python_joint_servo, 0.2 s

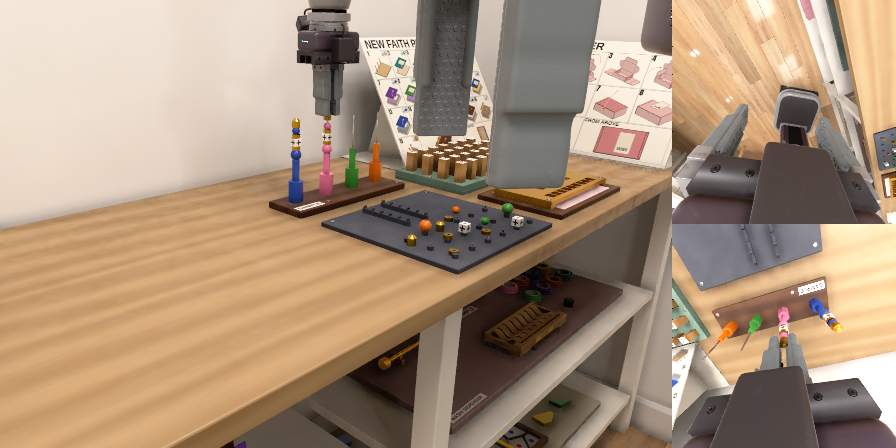R joints 44 66 1 70 0 43 -166, 434 -545 154, 0 0 -100, 85 53 0, 12. L joints 1 22 32 86 0 39 -1, 470 197 254, 0 0 -100, 0 -100 0, 94. Torso joints 841. Base. Camera 576 457 303, -15 -93 -33, -99 15 3
right.servo_j([0.762, 1.146, 0.016, 1.226, 0.002, 0.754, -2.894])
right.gripper.move(0.012)
left.servo_j([0.024, 0.390, 0.565, 1.502, 0.001, 0.685, -0.025])
left.gripper.move(0.094)
torso.move(0.841)
base.move(0.000, 0.000, 0.000)

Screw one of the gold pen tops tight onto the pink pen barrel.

right.servo_j([0.761, 1.154, 0.019, 1.223, 0.002, 0.745, -2.893])
right.gripper.move(0.008)
